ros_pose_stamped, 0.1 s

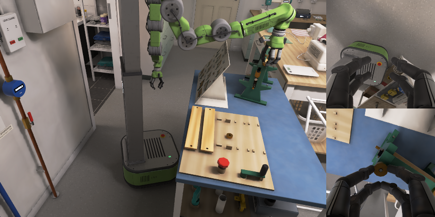R 605 -338 1110, -1 1 -100, 13 99 0, 22, tips 19 -18 146, 18 20 146, -18 5 142, -18 -6 142. L 135 388 604, -6 -20 -98, 98 19 -10, 40, tips 18 28 147, 18 -27 147, -18 -27 147, -18 27 147. Base. Camera -225 -1327 1574, 20 80 -56, 97 -22 3
right_pose: {position: {x: 0.6045, y: -0.3382, z: 1.1103}, orientation: {x: -0.067, y: -0.998, z: -0.003, w: 0.003}}
right_gripper: {position: 0.0216}
right_thumb: {thumb_x: 0.0187, thumb_y: -0.0180, thumb_z: 0.1460}
right_index: {index_x: 0.0184, index_y: 0.0195, index_z: 0.1462}
right_middle: {middle_x: -0.0184, middle_y: 0.0052, middle_z: 0.1421}
right_ring: {ring_x: -0.0184, ring_y: -0.0056, ring_z: 0.1419}
left_pose: {position: {x: 0.1346, y: 0.3881, z: 0.6037}, orientation: {x: 0.630, y: 0.770, z: -0.096, w: 0.041}}
left_gripper: {position: 0.0396}
left_thumb: {thumb_x: 0.0184, thumb_y: 0.0282, thumb_z: 0.1468}
left_index: {index_x: 0.0184, index_y: -0.0274, index_z: 0.1468}
left_middle: {middle_x: -0.0184, middle_y: -0.0274, middle_z: 0.1468}
left_ring: {ring_x: -0.0184, ring_y: 0.0274, ring_z: 0.1468}
base: {forward: 0.0000, left: 0.0000, turn_left: 0.000}

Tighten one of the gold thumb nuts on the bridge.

right_pose: {position: {x: 0.6029, y: -0.3446, z: 1.1106}, orientation: {x: -0.273, y: -0.962, z: -0.003, w: 0.003}}
right_gripper: {position: 0.0066}
right_thumb: {thumb_x: 0.0187, thumb_y: -0.0020, thumb_z: 0.1400}
right_index: {index_x: 0.0184, index_y: -0.0065, index_z: 0.1352}
right_middle: {middle_x: -0.0184, middle_y: -0.0058, middle_z: 0.1371}
right_ring: {ring_x: -0.0184, ring_y: 0.0054, ring_z: 0.1370}
left_pose: {position: {x: 0.1347, y: 0.3881, z: 0.6037}, orientation: {x: 0.630, y: 0.770, z: -0.096, w: 0.040}}
left_gripper: {position: 0.0400}
left_thumb: {thumb_x: 0.0184, thumb_y: 0.0286, thumb_z: 0.1469}
left_index: {index_x: 0.0184, index_y: -0.0277, index_z: 0.1469}
left_middle: {middle_x: -0.0184, middle_y: -0.0277, middle_z: 0.1469}
left_ring: {ring_x: -0.0184, ring_y: 0.0277, ring_z: 0.1469}
base: {forward: 0.0001, left: 0.0001, turn_left: 0.000}
